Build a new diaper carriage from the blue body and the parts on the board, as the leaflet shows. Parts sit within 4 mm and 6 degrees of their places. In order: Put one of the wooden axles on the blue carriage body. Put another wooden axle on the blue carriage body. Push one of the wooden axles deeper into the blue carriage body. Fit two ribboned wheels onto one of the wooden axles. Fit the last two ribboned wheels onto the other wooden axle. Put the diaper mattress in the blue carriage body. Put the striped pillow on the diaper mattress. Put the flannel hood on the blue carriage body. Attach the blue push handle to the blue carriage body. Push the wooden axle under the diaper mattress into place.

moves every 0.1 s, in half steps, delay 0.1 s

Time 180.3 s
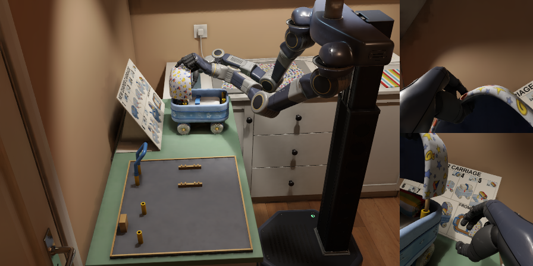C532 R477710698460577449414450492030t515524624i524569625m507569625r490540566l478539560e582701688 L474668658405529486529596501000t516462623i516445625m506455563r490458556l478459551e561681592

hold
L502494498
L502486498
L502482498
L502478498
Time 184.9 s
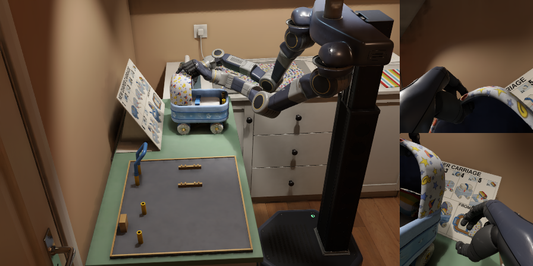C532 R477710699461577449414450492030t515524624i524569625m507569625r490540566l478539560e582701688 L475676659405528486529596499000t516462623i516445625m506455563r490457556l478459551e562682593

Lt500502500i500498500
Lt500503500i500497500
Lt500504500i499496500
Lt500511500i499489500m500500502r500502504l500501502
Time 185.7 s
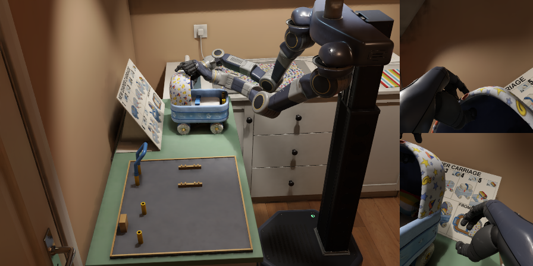C532 R477710699461577449414450492030t515524624i524569625m507569625r490540566l478539560e582701688 L475676659405529486529596499017t516475624i515431626m506456569r490459562l478460556e562682593

Lt500501500m500501504r500500502
Lr500500502
Lm500499502r500500502l500500502
Lr500500502
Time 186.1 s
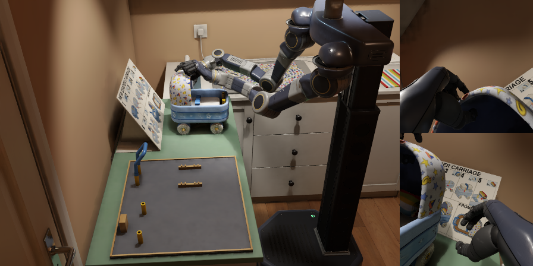C532 R477710699461577449414450492030t515524624i524569625m507569625r490540566l478539560e582701688 L475676659405529486529596499018t515476624i515430626m507458573r490459565l478460557e562682593

hold
Ll501500501
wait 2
R522496502500494502500 L534496497
R542496507500488504500 L568494495
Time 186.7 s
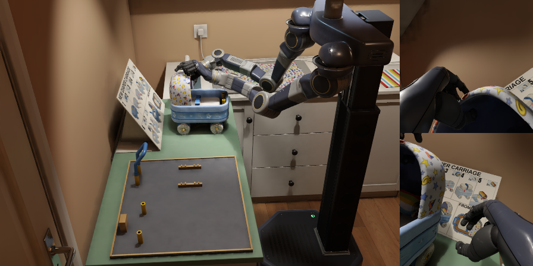C532 R477710699461577449414450492030t515524624i524569625m507569625r490540566l478539560e582701688 L475676659405529486529596499018t515476624i515430626m507457574r490459566l479460559e562682593

R550494507500486504500 L594494494l500501500
R550494507500486504500 L600492488500502498500t500501500i500499500
R548494509500486504500 L575498462504504492500
R548496507498486504500 L538504431510508482500
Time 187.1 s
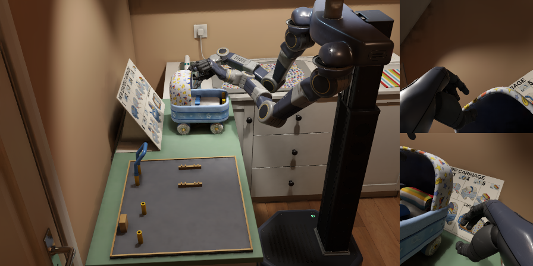C532 R486709700463575446417447483030t515524624i524569625m507569625r490540566l478539560e585702689 L493675658405530487530595498019t515476624i515430626m507457574r490459566l479461559e568691587

R546496507498486504500 L500508408515512476500
R546496507500486502500 L476508395517514472500
R548494507500486502500 L466508393519514472500
R550496509500486504500 L466508393519514472500
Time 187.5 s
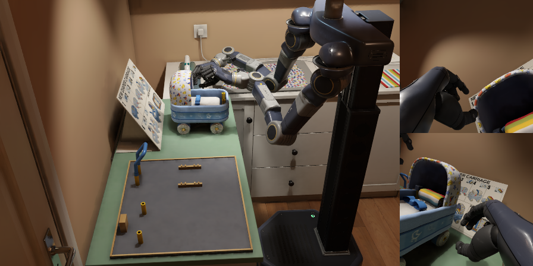C532 R495709702466574442420445477030t515524624i524569625m507569625r490540566l478539560e587702690 L496677644410544497544590503020t515477624i515429626m507457574r490459566l478461559e574703570

R550496509500484504500 L466510393517514472500
R548494509498486504500 L462510395517512474500
R542496507500488502500 L458512397517512474500
R534496505500488502500 L456512397515514474500
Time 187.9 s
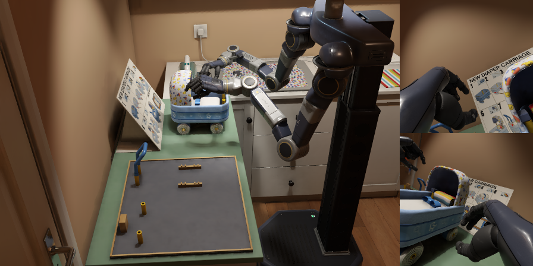C532 R506708704471573438425443468030t515524624i524569625m507569625r490540566l478539560e589702692 L488681621422562513563577509020t515477624i515429626m507457574r490459566l478461559e583709557

R520496500 L454512399515514474500
R508498500 L452514401515512476500
L448516403514512478500
L446516405514512478500
